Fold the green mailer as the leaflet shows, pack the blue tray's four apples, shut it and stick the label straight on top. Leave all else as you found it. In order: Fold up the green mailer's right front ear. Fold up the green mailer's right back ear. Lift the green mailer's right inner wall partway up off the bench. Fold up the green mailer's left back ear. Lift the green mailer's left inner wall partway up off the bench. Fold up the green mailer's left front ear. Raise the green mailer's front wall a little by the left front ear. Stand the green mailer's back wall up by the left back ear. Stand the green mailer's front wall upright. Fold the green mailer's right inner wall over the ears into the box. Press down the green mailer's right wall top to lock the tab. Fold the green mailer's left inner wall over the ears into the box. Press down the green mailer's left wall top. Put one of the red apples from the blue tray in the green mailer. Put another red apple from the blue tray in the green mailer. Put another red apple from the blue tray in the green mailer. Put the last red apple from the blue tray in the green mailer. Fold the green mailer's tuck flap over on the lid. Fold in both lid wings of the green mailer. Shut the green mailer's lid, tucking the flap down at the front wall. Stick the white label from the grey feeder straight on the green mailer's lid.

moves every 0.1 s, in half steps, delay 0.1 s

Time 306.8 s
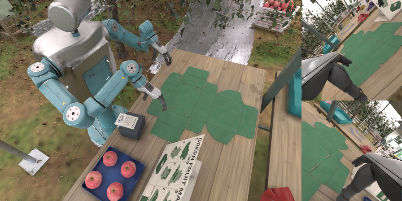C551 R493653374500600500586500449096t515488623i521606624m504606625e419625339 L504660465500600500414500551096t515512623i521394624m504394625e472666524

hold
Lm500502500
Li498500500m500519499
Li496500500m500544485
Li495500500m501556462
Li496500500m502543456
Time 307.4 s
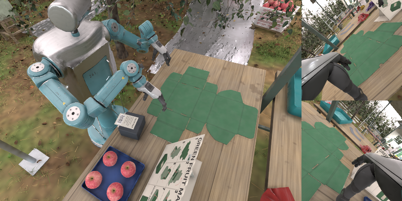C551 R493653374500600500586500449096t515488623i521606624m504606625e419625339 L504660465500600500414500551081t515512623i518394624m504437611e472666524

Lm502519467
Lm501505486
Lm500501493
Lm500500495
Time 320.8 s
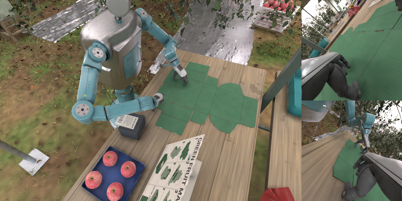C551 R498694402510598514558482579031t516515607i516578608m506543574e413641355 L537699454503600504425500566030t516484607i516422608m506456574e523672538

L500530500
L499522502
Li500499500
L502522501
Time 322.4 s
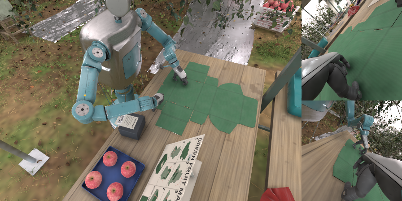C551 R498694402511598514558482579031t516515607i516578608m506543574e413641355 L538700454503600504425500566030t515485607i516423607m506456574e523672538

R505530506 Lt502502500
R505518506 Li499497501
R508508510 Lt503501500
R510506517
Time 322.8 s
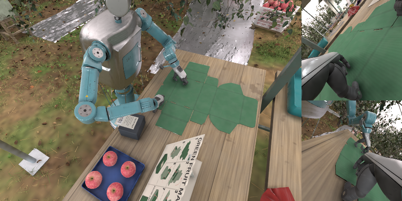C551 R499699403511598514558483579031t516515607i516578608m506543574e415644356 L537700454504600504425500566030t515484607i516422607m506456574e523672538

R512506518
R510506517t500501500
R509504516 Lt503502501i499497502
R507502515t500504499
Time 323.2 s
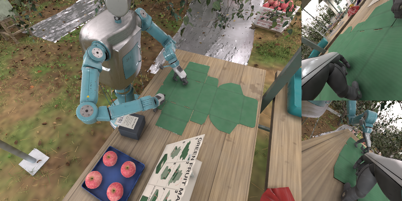C551 R500699405510599513559484579034t516512608i516578608m506543574e417645356 L538700454504600504425500566030t515484607i516422607m506456574e523672538

R505496513 Lt504502501
R507486512t499506498
R509470516 Li499497502
R511456520t500507497
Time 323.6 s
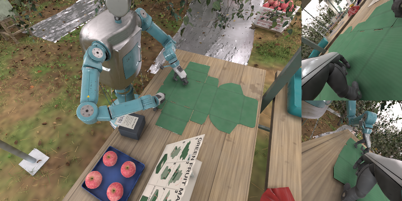C551 R500696406510599513558483580033t516513609i516578608m506543574e417644356 L538700454504600504425501566030t515484607i516422607m506456574e523672539

R513450523 Lt505502500
R517452528t499507497
R524456543t499507497
R529460556t499506497e547498503 Lt506503500
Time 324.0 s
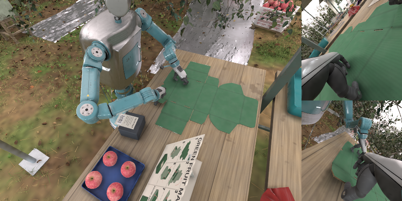C551 R502687409510599513559484579030t516515607i516578608m506543574e419642355 L538700454504600504425501566030t515484607i516422608m506456574e523672539

R536474568
R539494570t499502499 Li499497501
R538514569t499498501
R536530564t499496502
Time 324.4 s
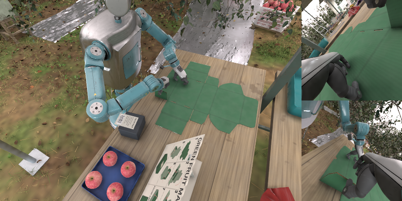C551 R508680423510599513558483579023t516523604i516578608m506543574e430642357 L538700454504600503425501566030t515484607i516421608m506456574e523672539

R530548555t499493502 Lt506503500
R527554550t499494502
R519560540t500495501
R514558526 Lt507504501
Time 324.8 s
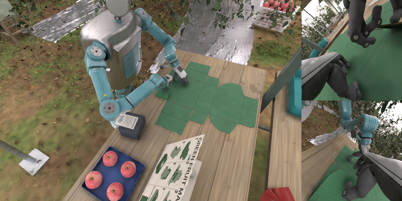C551 R514689434510599514558483579029t515517607i516578608m506543574e440649362 L538700454504600504425500566030t515484607i516421607m506456574e523672539

R503510502t500497500
R493456478 L498518499
R482436456t500499500 L505488496
R476440447 L518458488500498500500t507503500
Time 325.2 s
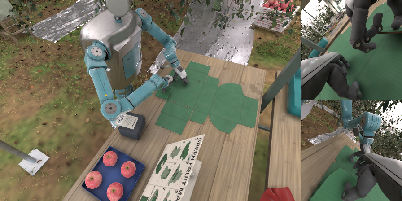C551 R513686432511598514558483579032t515514607i516578608m506543574e439649361 L538699454503600505425499566033t520487608i516420608m506456574e523671538

R477436453t501501500 L551454474t500500499i500500501
R484432460e477454477 L577478465498496499500t495498499i500502499
R502456441500506500500 L590496460500496500500
R520486414500512500500t500501500 L593500457500496500500t496498500i500502499e523468460
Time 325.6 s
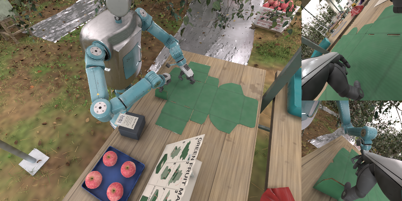C551 R510674421511598514560482578031t516515607i516578608m506543574e432640356 L552694447503600504424500564032t518485607i516420608m506456574e528667531

R533504402502514501500 L591500456t498499500
R545510405502514501500 L590502457498498499500i500501500
R559514414499512502500 L585512461498496499500
R570518422497512501500 L574522466
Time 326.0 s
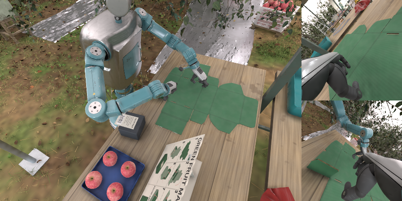C551 R519675401512598513567482572030t516515607i516578608m506543574e432640356 L571694439503600504422499563030t516484607i516421608m506456574e531660521

R577520429498510499500 L546530478
R581522434498510499500 L516530491
R582522437498508499500 L501530498
R583522438498508499500e573498531 L500530500
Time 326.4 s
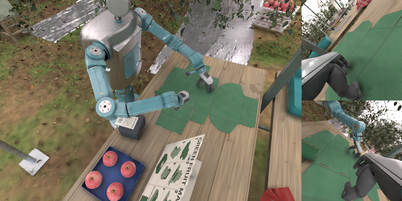C551 R536680387513598512572482568030t516515607i516578608m506543574e444642361 L577700436503600504422500562030t516484607i516422607m506456574e530660517

R584526437498510499500e581492538 L500522500
R581534439498510499500e585492546
R560558454e573504550
R539576471498504499500e558512547
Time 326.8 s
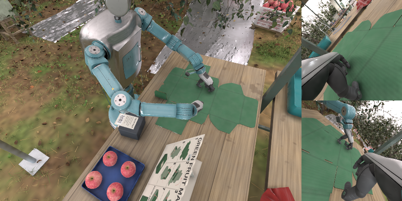C551 R551687375514598512575482564030t516515607i516578608m506543574e461641370 L577700436503600504422500562030t515484607i516422607m506456574e530660517

R522558486e533512533
R511524495e511506512 Lt501500500
Lt502500500i500499500
hold
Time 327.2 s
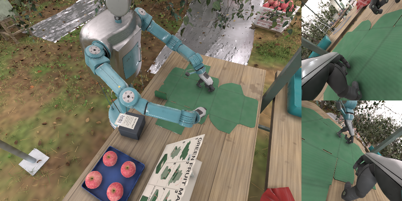C551 R553694374514598511575482563030t516515607i516578608m506543574e465643374 L577700436503600504422500562030t515484607i516422607m506456574e530660517

hold
Lt502501500
Li500499501
R501504498
hold
R503504499 L499522502
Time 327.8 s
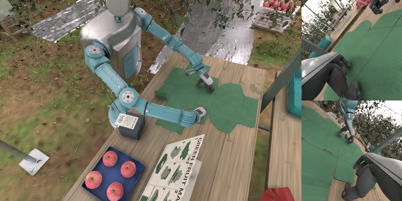C551 R553694373514598511576482563030t516515607i516578608m506543574e465643374 L577700436503600504422500562030t515484607i516422607m506456574e530660517

Lt503501500
hold
hold
R504518505501502503500
R505534511
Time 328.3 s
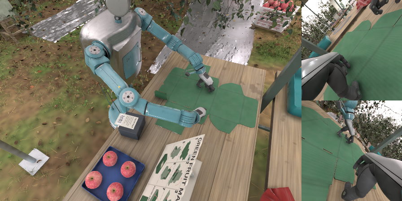C551 R553694374514598511576482563030t516515607i516578608m506543574e465643375 L577700436503600504422500562030t515484607i516422607m506456574e530660517

R506534509500502500500 Li499499501
R505520506
R508510510
R510508517
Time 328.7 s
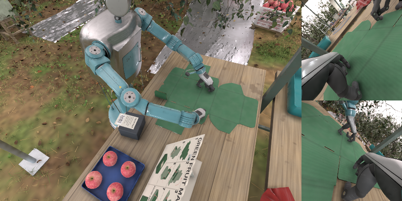C551 R554699376514598511577482562030t515516607i516578608m506543574e466645376 L577700436504600504422501563030t515484607i516422607m506456574e530660517

R512508518
R511508520 Lt504501501
R509506518t502502499
R509504516 Li499498501
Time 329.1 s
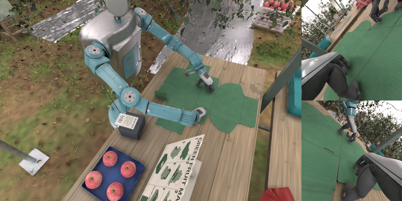C551 R555699377514599510577483562033t514513608i516578608m506543574e466645376 L577700436504600504422501563030t515484607i516422607m506456574e530660517

R510498514t504503499
R509486516t504504499
R511470520t505504498 Lt504502500
R511456522t505505498
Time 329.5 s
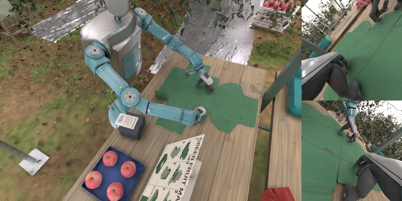C551 R555697378514599510577483562033t513513608i516578608m506543574e465644375 L577700436504600504422501562030t515484607i516422607m506456574e530660517

R515454527t506505497
R518456534t505505497 Lt504502500
R524458546t505505497
R532462560
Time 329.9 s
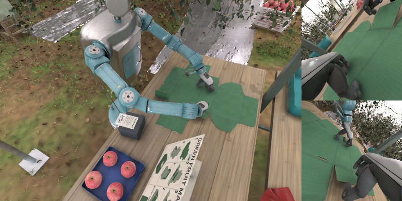C551 R557686381514599510577483562030t515516607i516578608m506543574e466641374 L577700436504600504422501562030t516484607i516421607m506456574e530660517

R536478571e523488516
R537498574e526494522 Lt505502500
R535516570t502497501
R534532564t501495502 Lt505503501i500499501
